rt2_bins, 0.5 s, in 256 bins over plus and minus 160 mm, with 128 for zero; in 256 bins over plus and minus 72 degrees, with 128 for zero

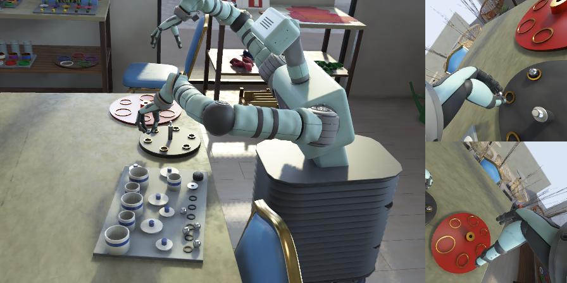R 556 -336 273, 0 0 -100, 100 0 0, 81, tips 13 -10 103, 18 89 104, 3 90 105. L 632 -59 63, -1 1 -100, -94 35 1, 13, tips 12 -26 105, 17 -50 106, 3 -52 105. Base. Camera 676 1303 765, -17 -86 -48, -99 16 7

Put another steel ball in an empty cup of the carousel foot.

0 128 128 128 128 128 128 0 128 128 128 128 128 128 128 128 128 129 126 124 128 128 127 255 128 128 128 128 128 128 128 128 128 128 128 128
